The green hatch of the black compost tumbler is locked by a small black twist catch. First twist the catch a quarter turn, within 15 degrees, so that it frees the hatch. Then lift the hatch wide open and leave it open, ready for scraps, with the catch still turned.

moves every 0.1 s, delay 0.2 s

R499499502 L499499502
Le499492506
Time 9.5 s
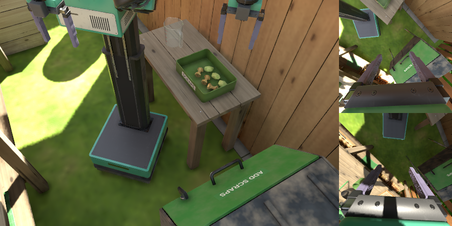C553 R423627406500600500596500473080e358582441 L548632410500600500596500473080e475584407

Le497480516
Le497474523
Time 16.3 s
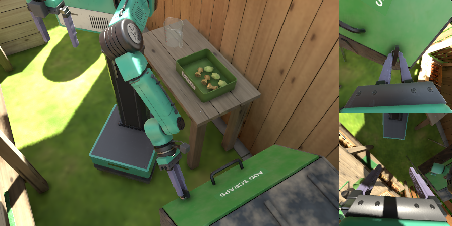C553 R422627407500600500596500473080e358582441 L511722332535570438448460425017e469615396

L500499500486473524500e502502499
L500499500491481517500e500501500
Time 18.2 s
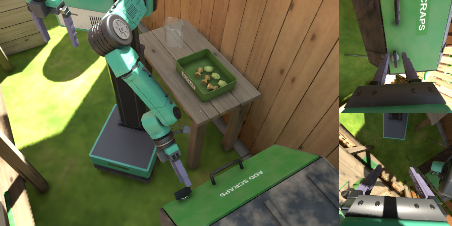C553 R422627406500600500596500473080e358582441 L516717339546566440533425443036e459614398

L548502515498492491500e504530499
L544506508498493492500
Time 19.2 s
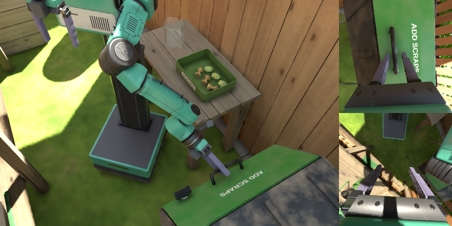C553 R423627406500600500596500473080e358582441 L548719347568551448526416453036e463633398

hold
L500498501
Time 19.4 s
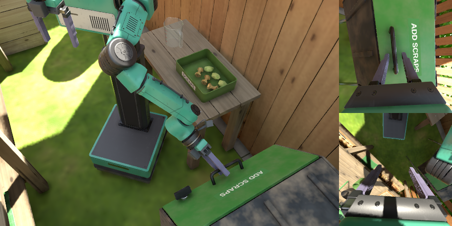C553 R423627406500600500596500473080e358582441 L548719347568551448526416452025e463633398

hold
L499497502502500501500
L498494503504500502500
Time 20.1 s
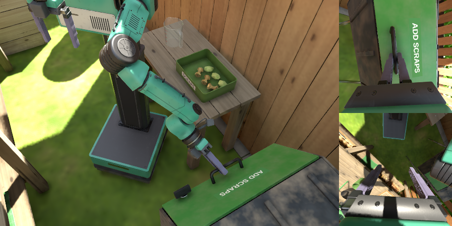C553 R423627406500600500596500473080e358582441 L547719348567555450528419449012e465626397

L494450508505500502500
L497449503505500502500
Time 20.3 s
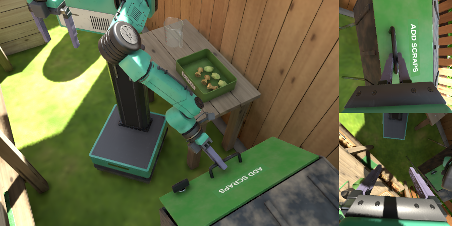C553 R423627406500600501596500473080e358582441 L546713350565560453531423444012e466614396

L500450497504500502500
L502451492504500502500
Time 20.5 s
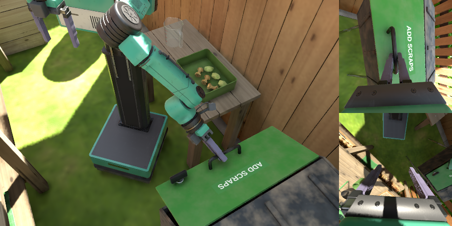C553 R423627406500600500596500473080e358582441 L544701353563565457534428440012e468602398

L505451486504500502500
L507453482504501502500
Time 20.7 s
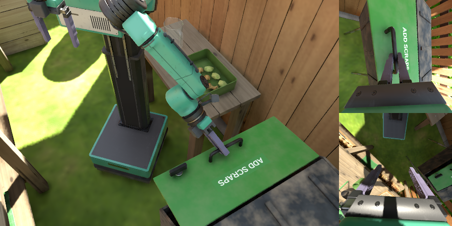C553 R423627406500600500596500473080e358582441 L544693353562567459535430437012e472590403

L508459480503501502500
L508465480503501502500
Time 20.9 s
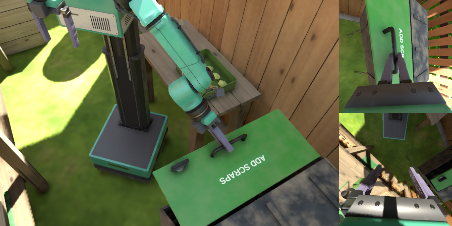C553 R423627406500600500596500473080e358582441 L546681350560571463537435434012e478582408

L505474484
L502482489500501500500
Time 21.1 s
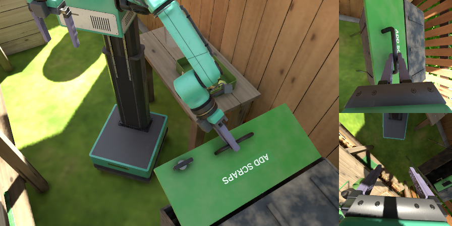C553 R423627406500600500596500473080e358582441 L548673346558574466538438431012e483578411

L499487495
hold
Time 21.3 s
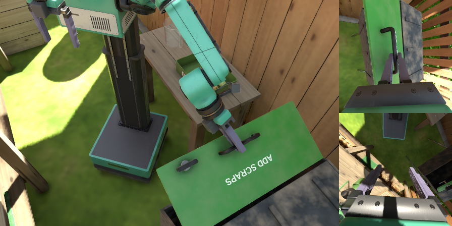C553 R423627406500600500596500473080e358582441 L551669342557575468539440430012e486578412

hold
hold
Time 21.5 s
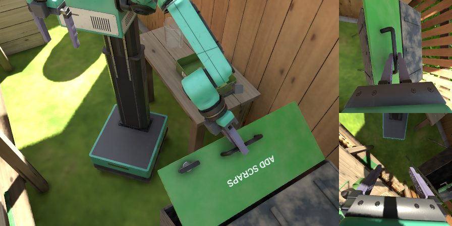C553 R423627406500600500596500473080e358582441 L551667341557576468539441429012e487578412

L496492501499500499524
hold
hold
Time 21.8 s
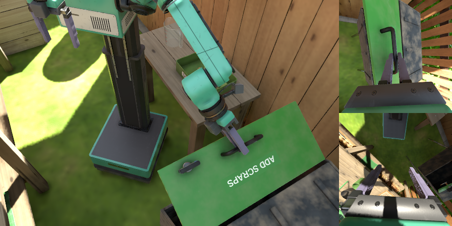C553 R423627406500600500596500473080e358582441 L551667341557576468539441429012e487578413

hold
hold
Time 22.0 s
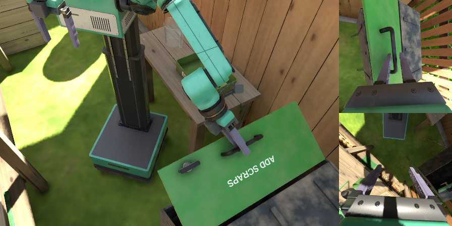C553 R423627406500600500596500473080e358582441 L551667341557576468539441430022e487578412

L501501500
L499496503
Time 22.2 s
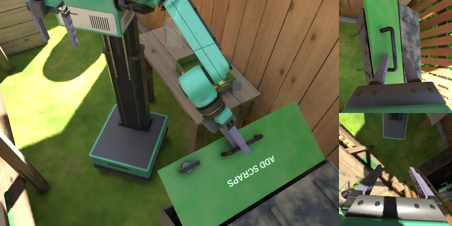C553 R422627407500600500596500473080e358582441 L550665341558575467539440430036e487577413

L494484511e498487513
L487477523498500499500e491479521
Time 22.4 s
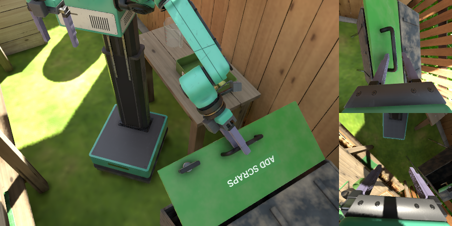C553 R423627406500600500596500473080e358582441 L550666341558575468539440430036e487578412

L480482536495500498500e476478523
L480495537493500497500
